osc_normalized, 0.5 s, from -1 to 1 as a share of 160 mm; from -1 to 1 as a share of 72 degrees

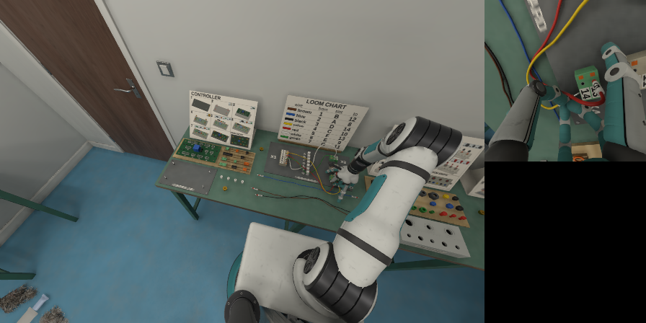R 559 -202 875, -9 5 -100, 29 -95 -7, 4, tips 0 -8 133, 89 -29 145, 6 9 134, -7 9 134, -95 -31 143. Base. Camera 11 203 1761, 53 14 -83, 25 -97 0

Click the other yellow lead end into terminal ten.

[0.015, 0.005, 0.017, 0.021, 0.009, 0.000, 1.00, 0.000, 0.000, 0.000, 0.000, 0.000, 0.000, 0.000, 0.000, 0.000, 0.000, 0.000, 0.000, 0.000, 0.000, 0.000, 0.000, 0.000, 0.000]
